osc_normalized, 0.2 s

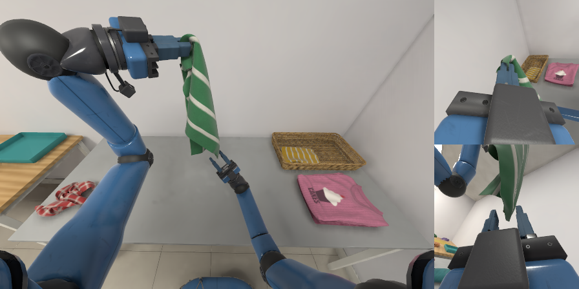R 540 2 1144, 17 55 82, 49 -77 41, 38. L 493 75 1546, 60 -80 -5, -69 -47 -55, 3. Base. Head 0 42. Camera 114 0 1600, 74 0 -67, 0 -100 0

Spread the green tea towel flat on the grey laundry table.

[0.007, 0.000, -0.003, 0.000, 0.000, 0.000, 0.19, 0.000, 0.000, 0.000, 0.000, 0.000, 0.000, 1.00, 0.000, 0.000, 0.000, 0.000, 0.000]
